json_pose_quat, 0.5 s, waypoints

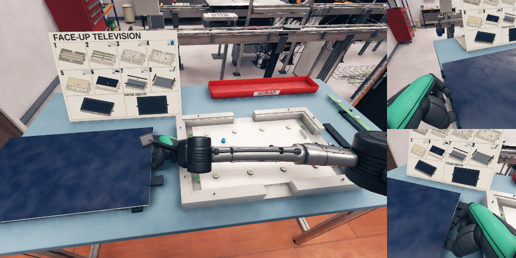R 431 76 3, -3 55 -84, 100 1 -2, 9, tips 17 29 125, 15 64 125, 6 44 75, -10 40 66, -21 39 60. L 422 537 2, -1 -55 -84, -100 -2 3, 8, tips 14 -30 124, 15 -62 125, 6 -44 73, -10 -40 65, -21 -39 58. Base. Head -6 40. Camera 132 -9 443, 69 -8 -72, -10 -99 1
{"right": {"position": [0.431, 0.076, 0.003], "rotation": [0.211, -0.676, -0.680, -0.192], "gripper": 0.009, "thumb": [0.017, 0.029, 0.125], "index": [0.015, 0.064, 0.125], "middle": [0.006, 0.044, 0.075], "ring": [-0.010, 0.040, 0.066], "little": [-0.021, 0.039, 0.060]}, "left": {"position": [0.422, 0.537, 0.002], "rotation": [0.211, 0.688, -0.667, 0.194], "gripper": 0.008, "thumb": [0.014, -0.030, 0.124], "index": [0.015, -0.062, 0.125], "middle": [0.006, -0.044, 0.073], "ring": [-0.010, -0.040, 0.065], "little": [-0.021, -0.039, 0.058]}, "base": [0.000, 0.000, 0.000], "head": [-0.106, 0.694]}

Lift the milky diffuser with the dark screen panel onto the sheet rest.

{"right": {"position": [0.434, 0.065, 0.035], "rotation": [0.211, -0.676, -0.680, -0.191], "gripper": 0.011, "thumb": [0.015, 0.029, 0.125], "index": [0.015, 0.065, 0.125], "middle": [0.006, 0.044, 0.074], "little": [-0.021, 0.039, 0.059]}, "left": {"position": [0.421, 0.547, 0.035], "rotation": [0.210, 0.688, -0.667, 0.194], "gripper": 0.014, "thumb": [0.015, -0.027, 0.125], "index": [0.015, -0.068, 0.126], "middle": [0.006, -0.044, 0.074], "ring": [-0.010, -0.040, 0.066], "little": [-0.021, -0.039, 0.060]}, "head": [-0.104, 0.691]}
